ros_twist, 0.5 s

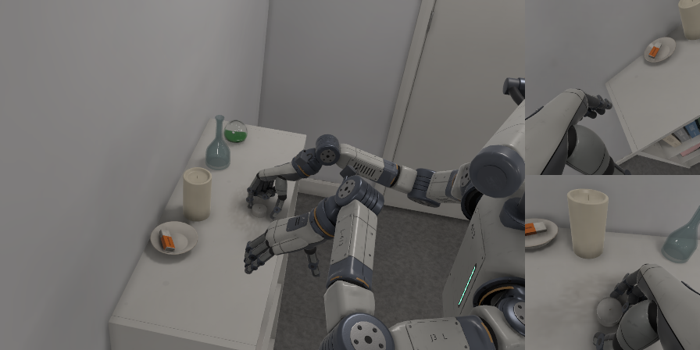R 513 -311 16, 16 44 -89, 94 -35 0, 32, tips 16 14 125, 15 78 125, 7 43 73, -10 40 66, -21 39 59. L 420 39 193, 0 0 -100, -100 0 0, 96, tips 15 12 123, 21 -106 124, 4 -106 125, -13 -107 122, -28 -104 102. Camera 381 816 987, 10 -79 -61, -98 -19 8

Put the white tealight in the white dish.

right_twist: {linear: {x: 0.000, y: 0.000, z: 0.000}, angular: {x: 0.00, y: 0.00, z: 0.00}}
right_gripper: {position: 0.019}
right_thumb: {thumb_x: -0.001, thumb_y: 0.024, thumb_z: 0.002}
right_index: {index_x: 0.000, index_y: -0.029, index_z: 0.000}
right_middle: {middle_x: 0.000, middle_y: 0.000, middle_z: 0.000}
right_ring: {ring_x: 0.000, ring_y: 0.000, ring_z: 0.000}
right_little: {little_x: 0.000, little_y: 0.000, little_z: 0.000}
left_twist: {linear: {x: 0.000, y: 0.000, z: 0.000}, angular: {x: 0.00, y: 0.00, z: 0.00}}
left_gripper: {position: 0.096}
left_thumb: {thumb_x: 0.000, thumb_y: 0.000, thumb_z: 0.000}
left_index: {index_x: 0.000, index_y: 0.000, index_z: 0.000}
left_middle: {middle_x: 0.000, middle_y: 0.000, middle_z: 0.000}
left_ring: {ring_x: 0.000, ring_y: 0.000, ring_z: 0.000}
left_little: {little_x: 0.000, little_y: 0.000, little_z: 0.000}
